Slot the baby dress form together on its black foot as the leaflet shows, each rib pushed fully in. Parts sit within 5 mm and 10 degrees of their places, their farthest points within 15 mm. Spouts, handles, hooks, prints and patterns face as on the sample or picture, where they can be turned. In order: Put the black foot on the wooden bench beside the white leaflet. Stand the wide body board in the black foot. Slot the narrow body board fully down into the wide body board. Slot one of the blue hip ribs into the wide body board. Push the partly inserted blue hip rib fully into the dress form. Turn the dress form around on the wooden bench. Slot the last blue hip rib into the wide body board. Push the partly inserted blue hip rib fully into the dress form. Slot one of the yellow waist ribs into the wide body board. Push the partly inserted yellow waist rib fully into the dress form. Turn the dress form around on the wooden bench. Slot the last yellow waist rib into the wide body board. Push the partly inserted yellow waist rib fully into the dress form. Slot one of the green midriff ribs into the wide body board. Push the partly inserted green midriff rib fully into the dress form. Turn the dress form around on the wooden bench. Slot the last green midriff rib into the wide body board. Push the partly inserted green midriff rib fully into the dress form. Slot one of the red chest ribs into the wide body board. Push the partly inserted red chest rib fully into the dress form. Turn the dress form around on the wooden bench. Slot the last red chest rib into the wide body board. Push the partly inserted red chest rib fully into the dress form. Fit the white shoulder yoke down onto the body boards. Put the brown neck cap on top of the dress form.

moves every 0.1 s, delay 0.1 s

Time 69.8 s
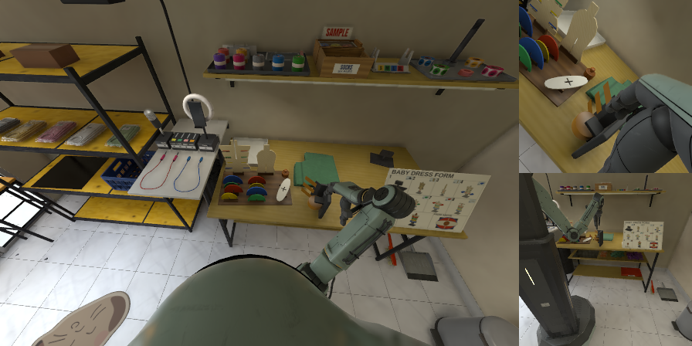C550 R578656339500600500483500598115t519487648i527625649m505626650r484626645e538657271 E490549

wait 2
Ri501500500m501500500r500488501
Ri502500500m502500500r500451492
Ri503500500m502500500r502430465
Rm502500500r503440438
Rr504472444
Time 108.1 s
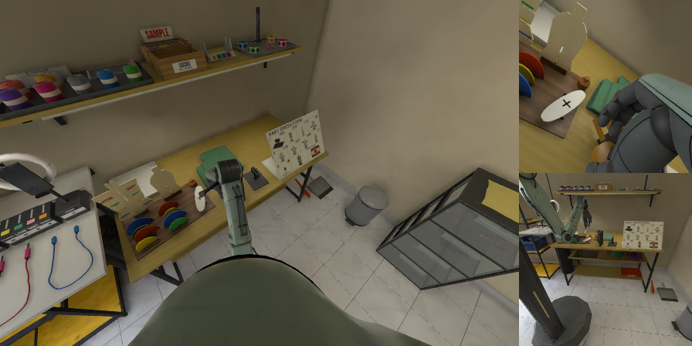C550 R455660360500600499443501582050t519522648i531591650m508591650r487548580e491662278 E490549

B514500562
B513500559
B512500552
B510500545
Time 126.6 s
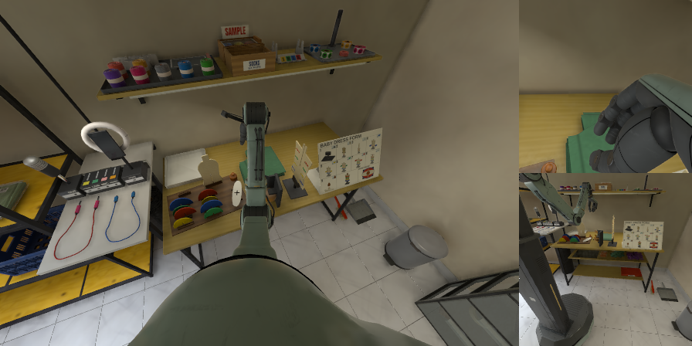C550 R478627409468595506517499599019t519537649i531575650m508575649r487548580e496637317 E490549

R453510508499482503500
R453510507500482502500
R452512507500482502500
R452515506500482503500
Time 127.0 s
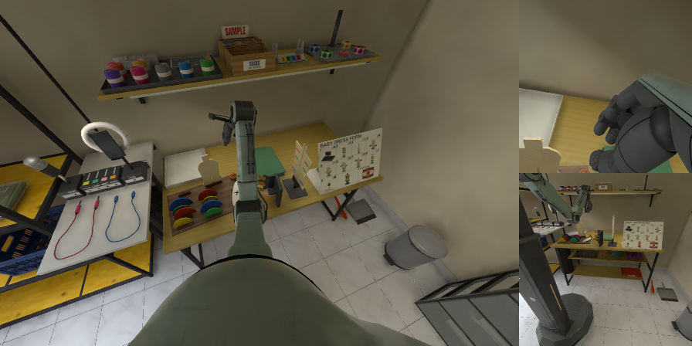C550 R457631412466594496489500599019t519537649i531575650m508575649r487548580e490633319 E490549

R453517505500483503500
R457519504501484503500
R466521503501488503500
R478519502501493502500
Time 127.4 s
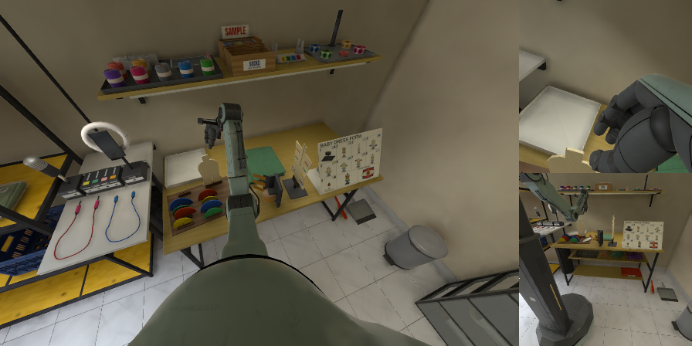C550 R436640414464592486463500593019t520537649i531575650m508575649r487548580e485630321 E490549

R489512501500496501500
R497505500
hold
hold
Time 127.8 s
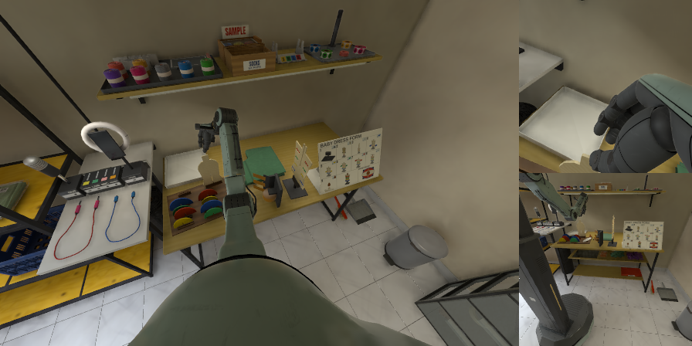C550 R433643414464592485459499591019t520537649i531575650m508575649r487548580e484630321 E490549

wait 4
R501500500
hold
hold
hold
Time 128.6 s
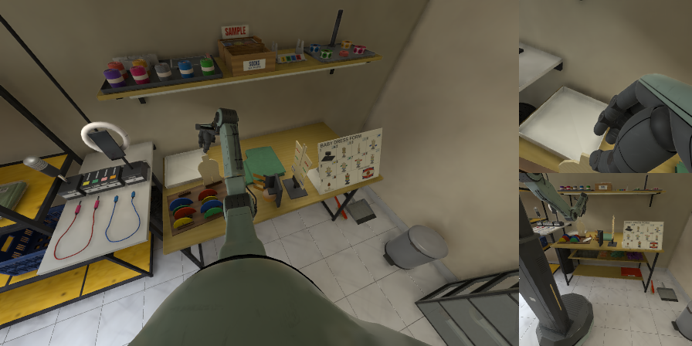C550 R433643414464592485459499591019t520537649i531575650m508575649r487548580e484630321 E490549

R498511500501500500500
R497523499
R496528498
R496527498
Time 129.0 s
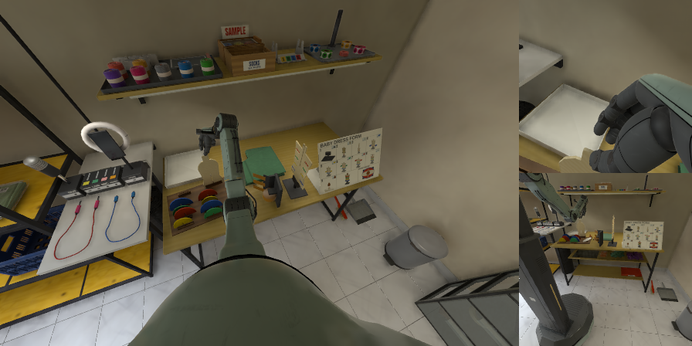C550 R432651413464592485459499591019t520537649i531575650m508575649r487548580e484633318 E490549

R496524498
R497520498
R499510499
R500502500
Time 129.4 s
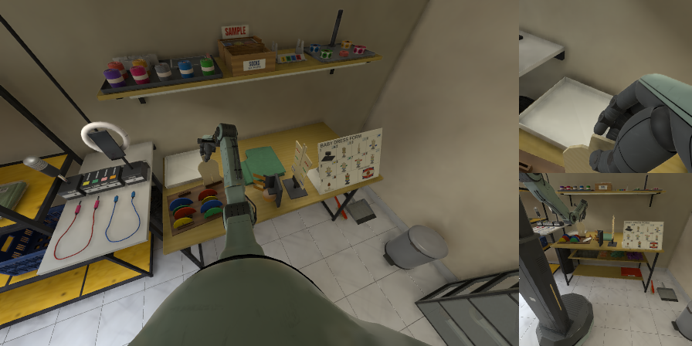C550 R431659413464592485459499591019t520537649i531575650m508575649r487548580e484636316 E490549

R500500500
Rt500502500i500499500m500499500
Rt500506500i500496500m500496500
hold
Rt500505500i500496500m500496500
Rt500505500i500496500m500496500
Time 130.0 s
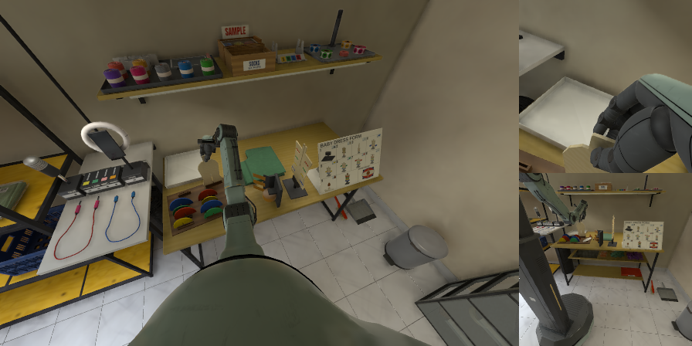C550 R431659413464592486459498591010t520542649i531572650m508572649r487548580e484636316 E490549

Rt500505500i500496500m500496500
Rt500505500i499496500m500496500
Rt500505500i499495500m500495500
Rt500500499i500495500m500501500
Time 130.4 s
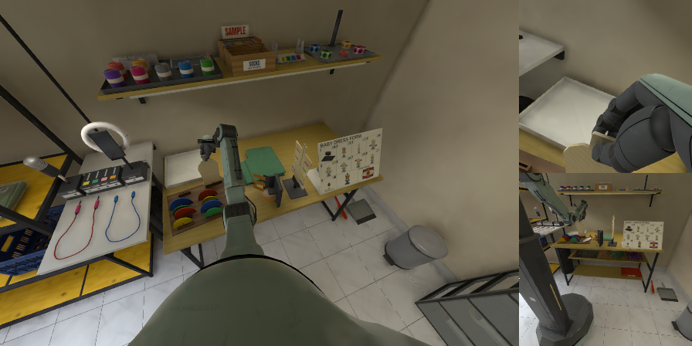C550 R431659413464592486459498591002t520546649i531568650m508568650r487548580e484636316 E490549

Rt500508497i499498499m500497498
Rt502521491i498493496m499492495r500500497
Rt504533486i497488494m499486493r500500496
R500499500t504533484i497485493m498485492
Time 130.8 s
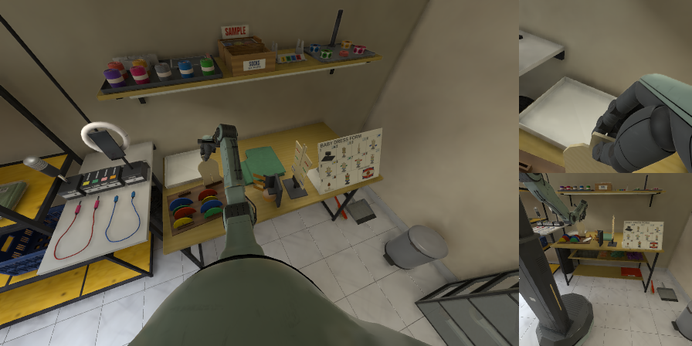C550 R431659413464592486460499591000t519548648i530567650m508567649r487548578e484636316 E490549

R500493500t504532485r500500497
R500487500r500500497
R500481500r500500497
R500478500r500501497
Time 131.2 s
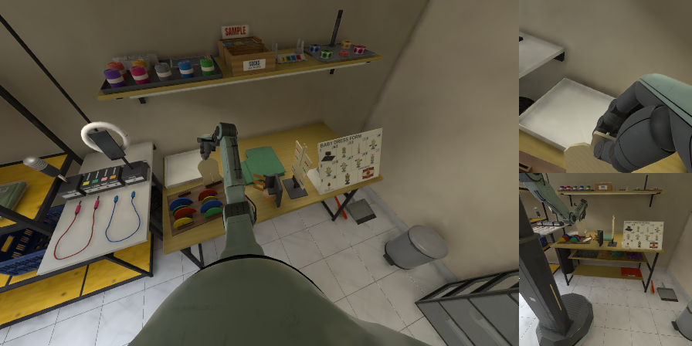C550 R431655413464592486460498591000t519549648i530567649m506567649r487548574e484635317 E490549

R500478500r500501497
R500481500
R500488500r500501497
hold
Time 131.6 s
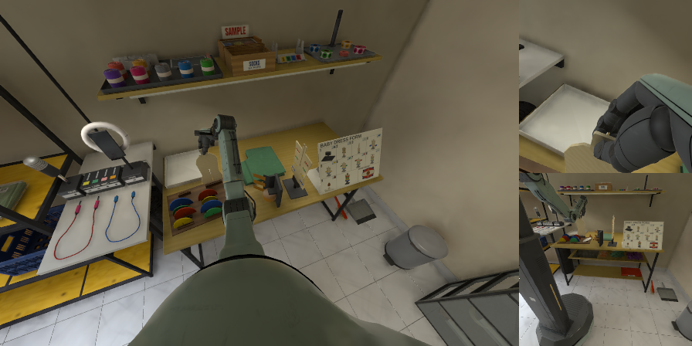C550 R431647413464592486460498591000t519549648i530567649m506567649r487549570e483632319 E490549

hold
Rr500502498
R501498500
R507489500
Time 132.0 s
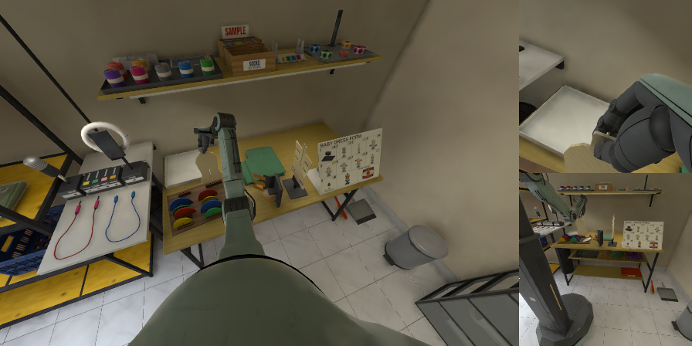C550 R431646413464592486459498591000t519549648i530567649m506567649r486551568e483632319 E490549

R515478501
R526468503500500501500
R535464504500501501500
R541463504
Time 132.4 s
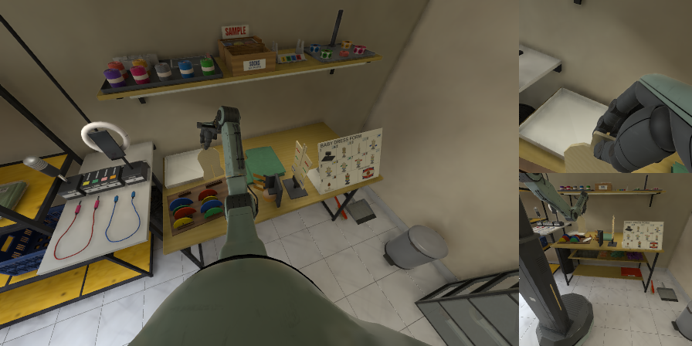C550 R439636414463592486460498592000t519549648i530567649m506567649r486552567e489628323 E490549

R543465504
R544466504500500501500
R545467504501501501500
R546468504
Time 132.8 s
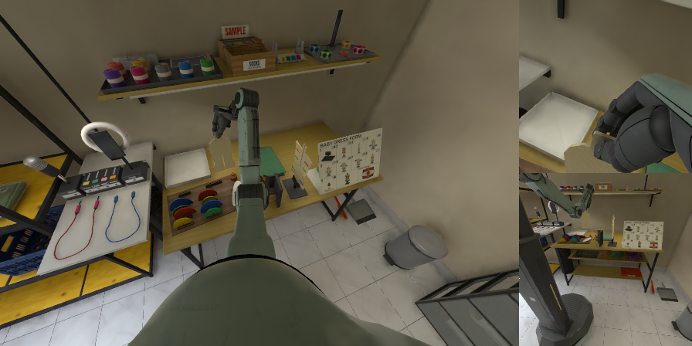C550 R458621416462592487461497592000t519549648i530567649m506567649r486552567e499621329 E490549

R546468503
R546469502500501500500
R545469502501501500500t504531486i497484494
R546470501501501500500
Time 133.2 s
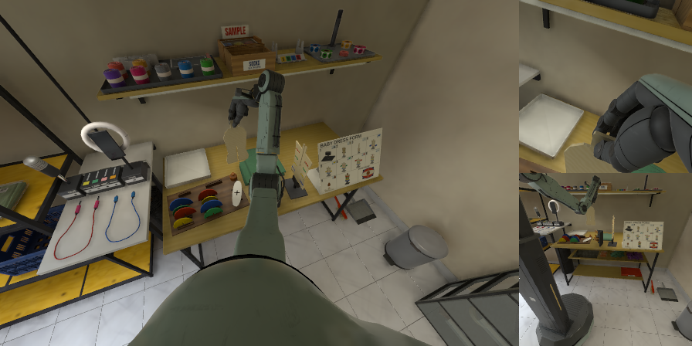C550 R478607417462592489462496593000t519549648i530567649m506567649r486552567e510612333 E490549

R547470501501501500500
R547470500501501500500
R547470500501502500500
R547471499501502500500
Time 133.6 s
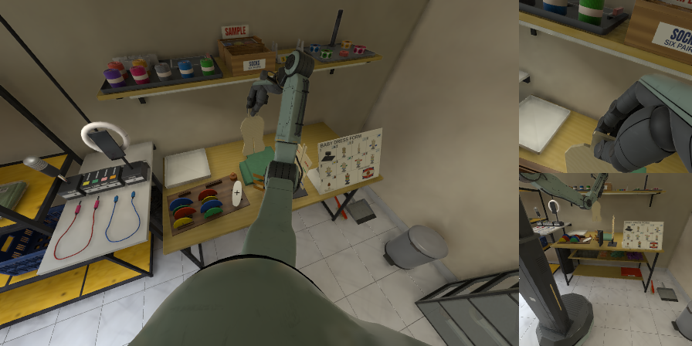C550 R499594417461592491464494593000t518549648i529567650m506567649r486552567e523602335 E490549

R547470499501502501500
R547471498501502501500
R548472497502502500500
R548473496502502500500
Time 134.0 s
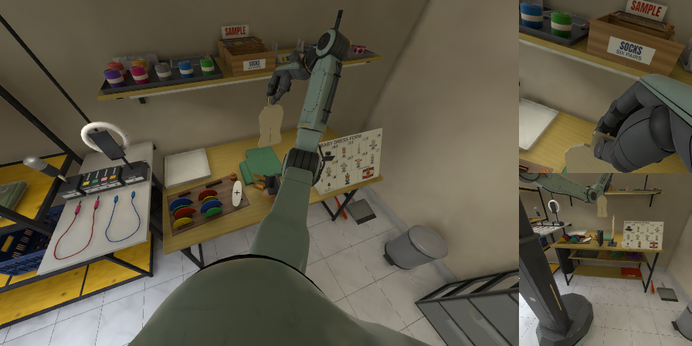C550 R520581417460591494467492594000t518549648i529567650m506567649r486552567e536590335 E490549

R548474495501503500500
R550476493501503500500
R550480491500503500500t504530486i498483492
R550488489499503500500
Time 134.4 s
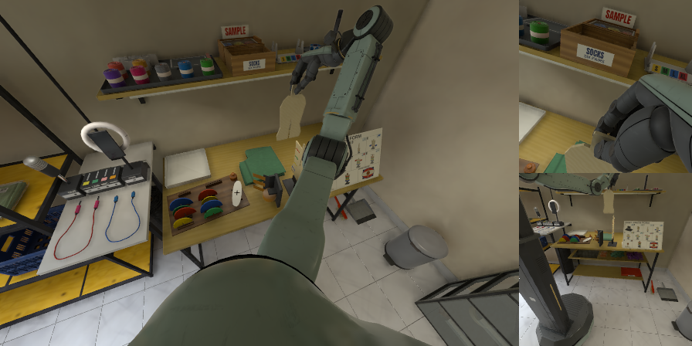C550 R542570415459591497470490595000t518549648i529567650m506567649r486552567e549577331 E490549

R547497487498503500500
R534508488497502501500
R520516492496501501500
R507512496
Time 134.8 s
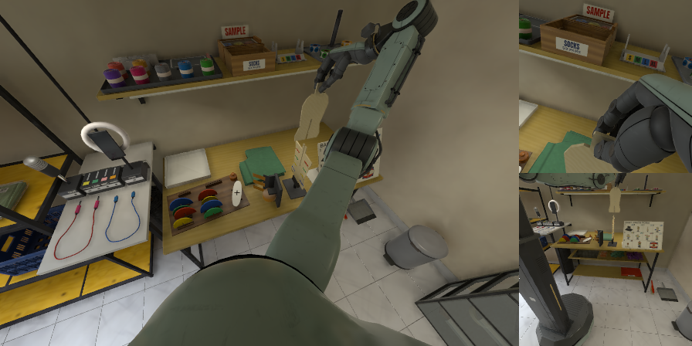C549 R559571410458590495474494596000t518549648i530566649m506567649r486552567e556573327 E490549

R501504499
hold
hold
hold
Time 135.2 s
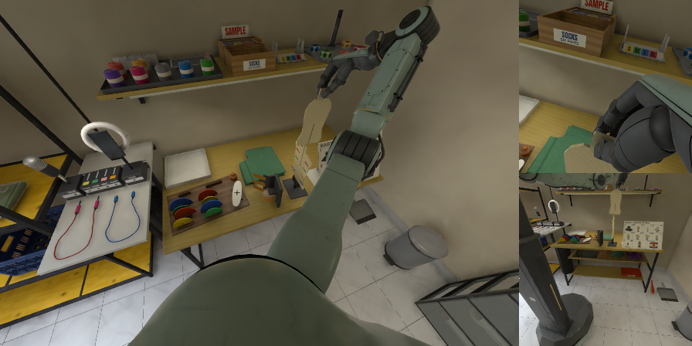C550 R560573409458590493474495596000t518549648i530566649m506567649r486552567e557573326 E490549

hold
R497502499500501500500
R495504498500502500500
R497505498
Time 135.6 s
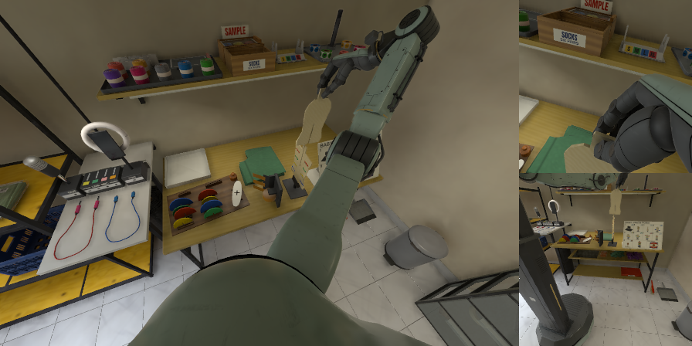C550 R560574408458590494475495597000t518549648i530566649m506567649r486552567e556576326 E490549

R499506499
R500507500
R500507500
R499510500499500501500
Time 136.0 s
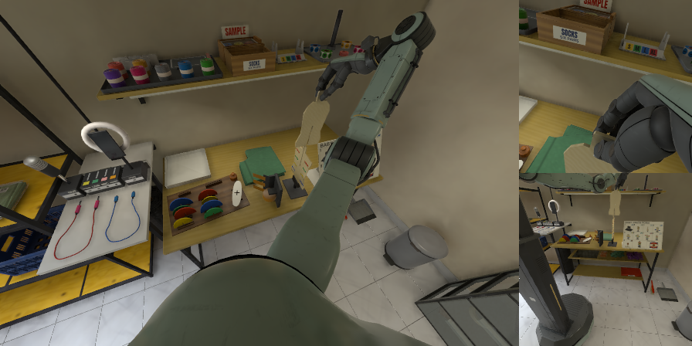C549 R559575408458591495476495597000t519549648i530566649m506567649r486552567e556578327 E490549

R499512501
R500511502
hold
hold
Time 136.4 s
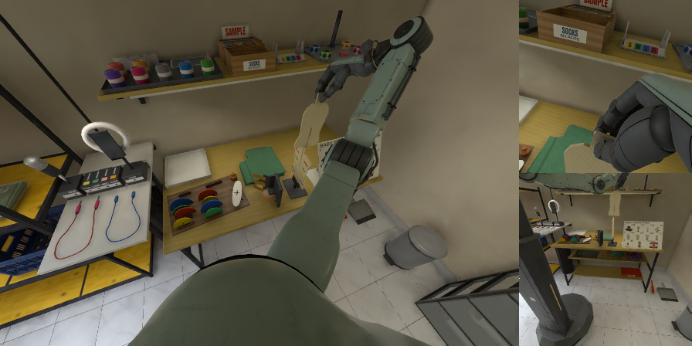C549 R559577408457590494476495597000t519549648i530566649m506567649r486552567e556580326 E490549

Rt503530487
R499507501
R496512501499500498500
R494519500
R495523500500500499500
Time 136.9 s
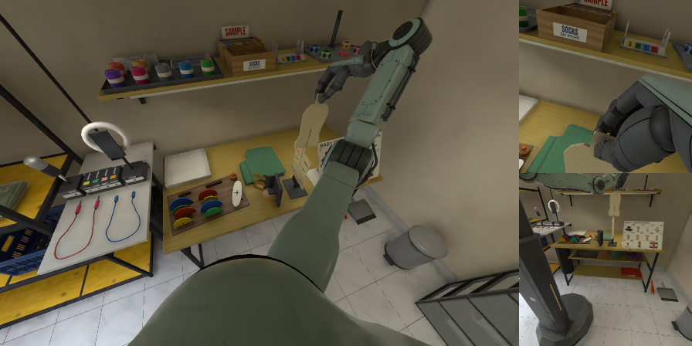C549 R558579408459591494476495597000t519549648i530566649m506567649r486552567e555583327 E490549

R498524501
R500524501
R500524501
R499524501
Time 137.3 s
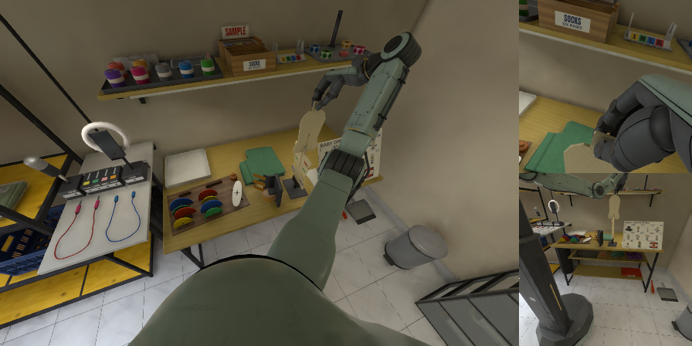C549 R558586408459591495476495597000t519549648i530566649m506567649r486552567e555589326 E490549

R498525501
R499524501
R499523501
R500516501
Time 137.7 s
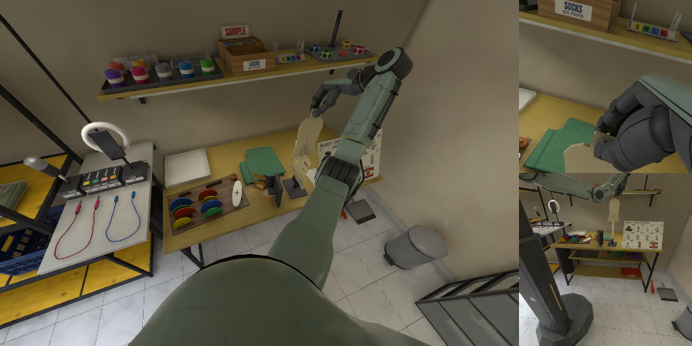C549 R558594408459591495476495597000t519549648i530566649m506567649r486552567e554595324 E490549

Rt502530486
R499507501
hold
R499507501499500499500
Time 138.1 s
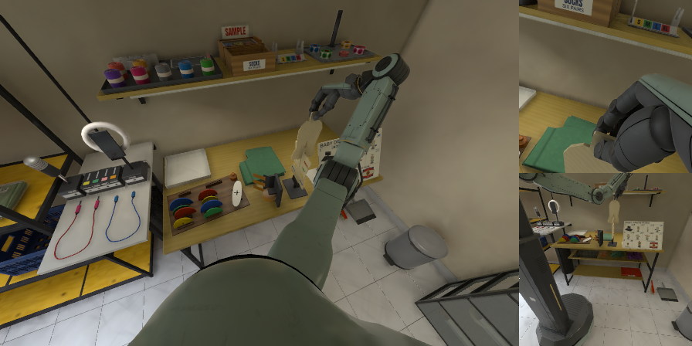C549 R557596408459591495476495597000t518549648i530566649m506567649r486552567e554596324 E490549

R496512501499500498500
R494518501499500498500
R495523501499500498500
R498524501
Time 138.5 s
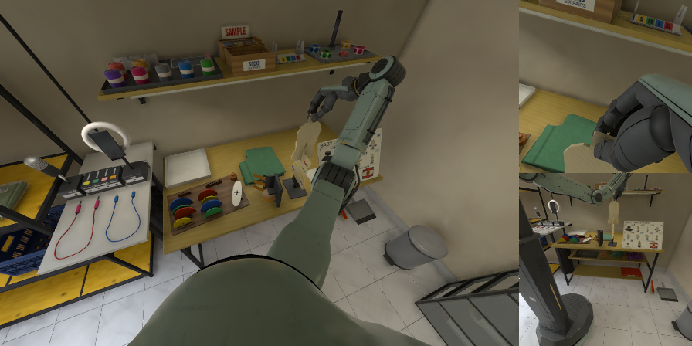C549 R556599408461592495476495597000t518549648i530566649m506567649r486552567e552600324 E490549

R499525501
R500525501
R500524501
R499522501
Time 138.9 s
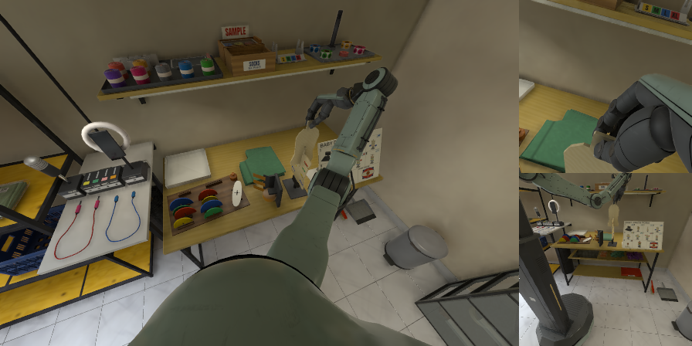C549 R556607408462592495476496597000t518549648i530566649m506567649r486552567e551605323 E490549

R499517501
hold
hold
hold
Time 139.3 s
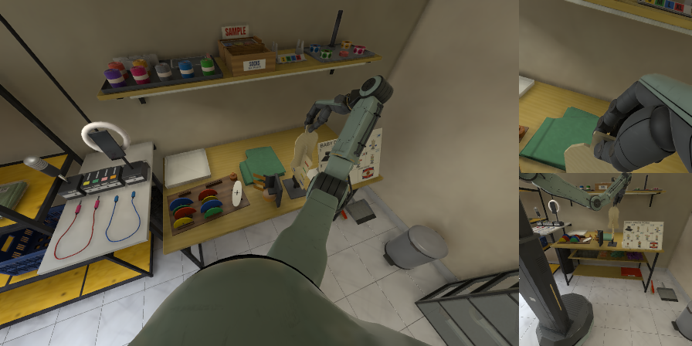C549 R556610408462592494476496597000t518549648i530566649m506567649r486552567e550606322 E490549

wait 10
R502509501499500501500
R504512502499500502500
R505514502499501503500
R505515502t501529486i497482492m501485493
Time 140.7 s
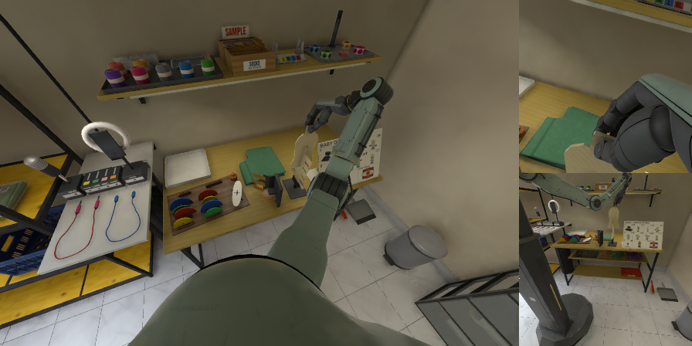C549 R557612408460592494476496597000t518549648i530566649m506567649r486552567e551606321 E490549

R502520501
R498525501
R496530500500500499500t501529487m498487494
R495531500
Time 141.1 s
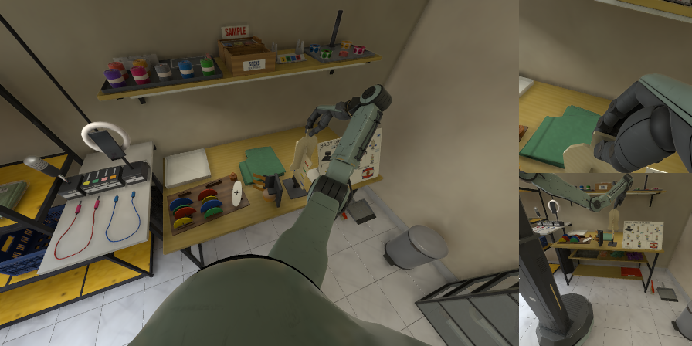C549 R557618408459591495477495597000t518549648i530566649m510567649r486552567e550611320 E490549

R496531500
R498527501t502529487i497483492m499486493
R499520501
R499512501499500499500
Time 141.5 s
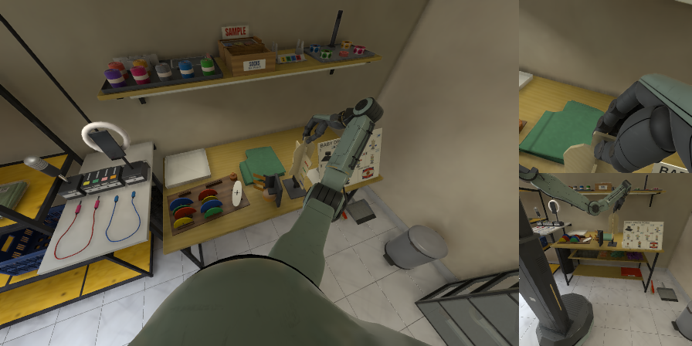C549 R557627408460591495477495597000t518549648i530566649m509567649r486552567e549615318 E490549

hold
hold
R500501501500500500500
hold
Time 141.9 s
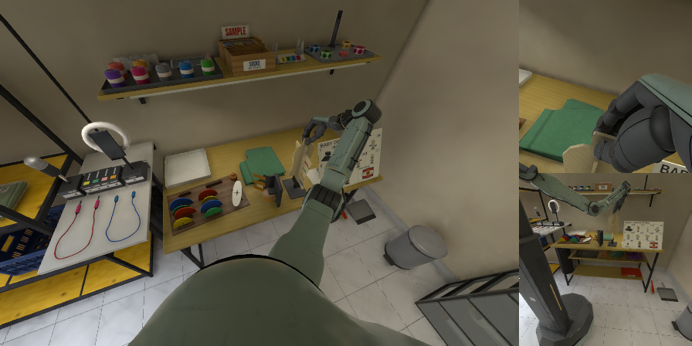C549 R557628408461592495477495597000t518549648i530565649m509567649r486552567e548615318 E490549

hold
hold
hold
R500500500t503530487
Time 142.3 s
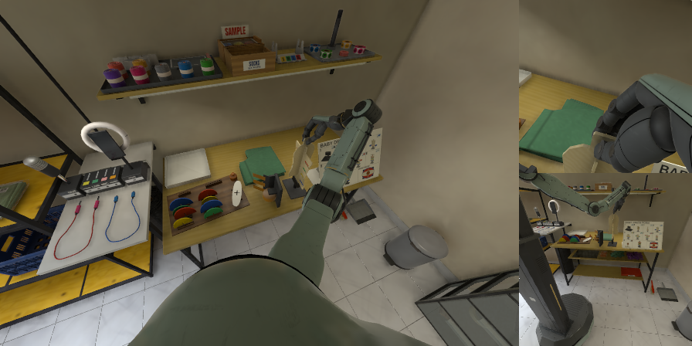C549 R557627408461592495477495597000t518549648i530565649m509567649r486552567e548615318 E490549

hold
hold
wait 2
Rt502517493i498491496m498492496
Rt500502500i500499500m500499500
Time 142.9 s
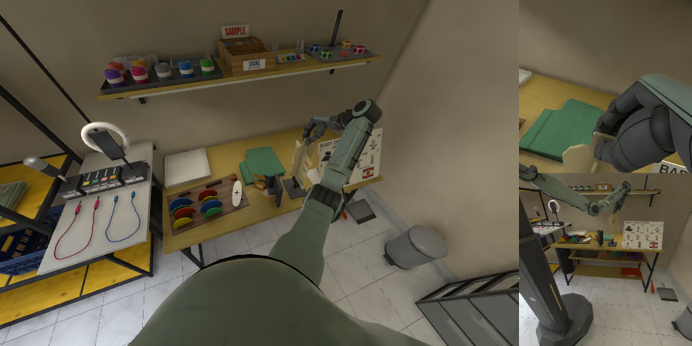C550 R557627408461592495477495597000t518549648i530565649m509567649r486552567e548615318 E490549

Rt500499500i500501500m500501500
hold
Rt500500499i500501499m500501499
Rt500500499m500501500
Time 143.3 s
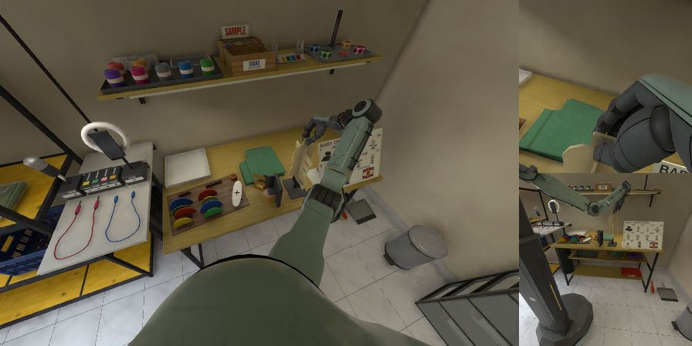C550 R557627408461592495477495597003t518546649i530567649m509569649r486552567e548615317 E490549

Rt500496500i500504500m501505500
Rt501492500i500507501m500506500r500498505
Rm499504500r500496508
Rt501496500r500497509
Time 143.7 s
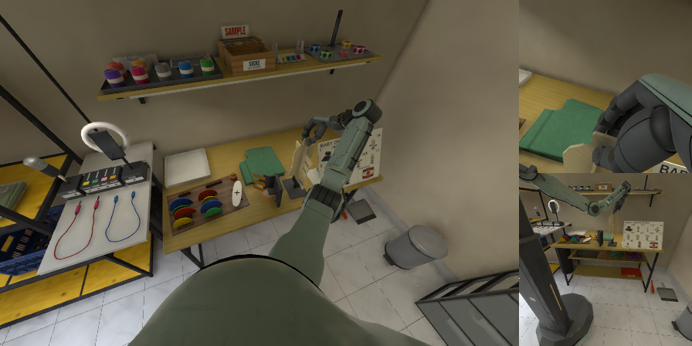C550 R557628408461592495477495597015t519540648i531574650m509574649r487550571e548615317 E490549

R500496500i500500501r500499507
R499488499i500499500r500500505
R499477500500500499500
R499467501499500497500
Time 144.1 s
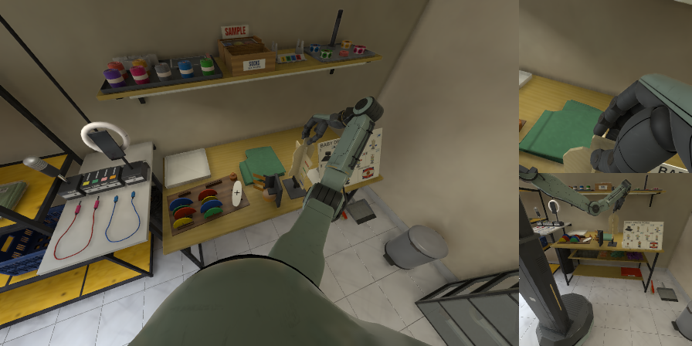C550 R556622408461592495477495597016t519538648i530573650m508574649r487548579e549613318 E490549

R498465503498499493500
R497473505497498487500
R496484506496498484500
R496493507496498483500
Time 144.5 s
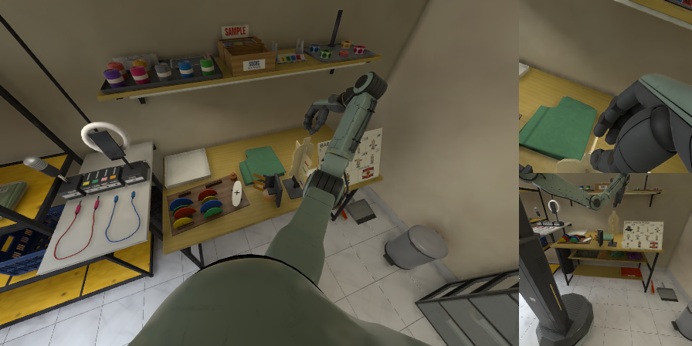C550 R556611409477597490475504597016t519538648i530573650m508574649r487548579e546604325 E490549

R497499505495498484500t500502500i500498500m500498500
R497503502494498485500t500504500i500496500m500496500
R497506499495498487500
R497508496495498490500t500504500i500496500m500496500
